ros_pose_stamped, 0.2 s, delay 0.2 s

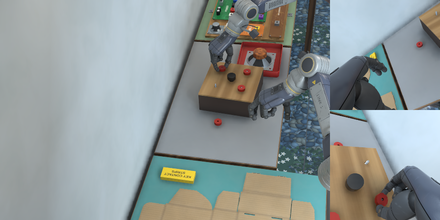R 587 -169 99, 0 0 -100, 83 56 0, 11, tips 13 28 124, 15 63 126, 7 44 68, -10 40 60, -21 40 54. L 401 184 191, 0 0 -100, -100 0 0, 84, tips 15 3 125, 24 -96 125, 7 -96 125, -10 -40 66, -21 -39 59. Base. Camera 424 1342 1288, 19 -71 -67, -98 -17 -10
right_pose: {position: {x: 0.5871, y: -0.1692, z: 0.0989}, orientation: {x: 0.470, y: 0.883, z: 0.002, w: 0.002}}
right_gripper: {position: 0.0110}
right_thumb: {thumb_x: 0.0134, thumb_y: 0.0276, thumb_z: 0.1240}
right_index: {index_x: 0.0151, index_y: 0.0635, index_z: 0.1256}
right_middle: {middle_x: 0.0066, middle_y: 0.0437, middle_z: 0.0677}
right_ring: {ring_x: -0.0099, ring_y: 0.0402, ring_z: 0.0598}
right_little: {little_x: -0.0209, little_y: 0.0397, little_z: 0.0544}
left_pose: {position: {x: 0.4014, y: 0.1841, z: 0.1913}, orientation: {x: 0.706, y: -0.708, z: -0.002, w: 0.002}}
left_gripper: {position: 0.0836}
left_thumb: {thumb_x: 0.0150, thumb_y: 0.0026, thumb_z: 0.1246}
left_index: {index_x: 0.0239, index_y: -0.0958, index_z: 0.1255}
left_middle: {middle_x: 0.0069, middle_y: -0.0962, middle_z: 0.1249}
left_ring: {ring_x: -0.0102, ring_y: -0.0398, ring_z: 0.0664}
left_little: {little_x: -0.0213, little_y: -0.0394, little_z: 0.0595}
base: {forward: 0.0000, left: 0.0000, turn_left: 0.000}

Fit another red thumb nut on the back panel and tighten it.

right_pose: {position: {x: 0.5858, y: -0.1690, z: 0.0990}, orientation: {x: 0.729, y: 0.684, z: 0.002, w: 0.002}}
right_gripper: {position: 0.0000}
right_thumb: {thumb_x: 0.0169, thumb_y: 0.0391, thumb_z: 0.1210}
right_index: {index_x: 0.0170, index_y: 0.0499, index_z: 0.1207}
right_middle: {middle_x: 0.0066, middle_y: 0.0437, middle_z: 0.0637}
right_ring: {ring_x: -0.0099, ring_y: 0.0413, ring_z: 0.0576}
right_little: {little_x: -0.0211, little_y: 0.0406, little_z: 0.0517}
left_pose: {position: {x: 0.4013, y: 0.1843, z: 0.1913}, orientation: {x: 0.706, y: -0.708, z: -0.001, w: 0.002}}
left_gripper: {position: 0.0839}
left_thumb: {thumb_x: 0.0151, thumb_y: 0.0029, thumb_z: 0.1244}
left_index: {index_x: 0.0239, index_y: -0.0957, index_z: 0.1254}
left_middle: {middle_x: 0.0069, middle_y: -0.0964, middle_z: 0.1249}
left_ring: {ring_x: -0.0103, ring_y: -0.0398, ring_z: 0.0665}
left_little: {little_x: -0.0210, little_y: -0.0394, little_z: 0.0595}
base: {forward: -0.0001, left: 0.0000, turn_left: 0.000}
